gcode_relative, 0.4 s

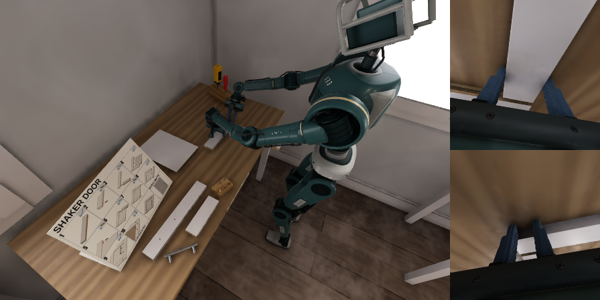R 576 -87 818, -1 42 -91, -100 -1 0, 24. L 573 56 819, 0 -35 -94, 100 0 0, 57. Base. Camera 106 840 1719, 31 -58 -75, -87 -50 2

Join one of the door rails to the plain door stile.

T1 G91 G1 X0.0 Y6.6 Z-0.2
T2 G91 G1 X0.3 Y-14.9 Z0.0 A0.0 B0.0 C0.0 S46.8
